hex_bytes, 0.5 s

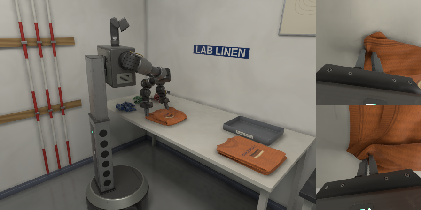R -93 720 1828, 6 100 -7, 89 -9 -45, 7. L 96 719 2017, 33 93 15, 49 -4 -87, 19. Base. Camera 736, 0 32 95, 100 -1 0

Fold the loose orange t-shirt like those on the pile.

800800800800800800ED88028697FE7F97F07FDFDF800800800
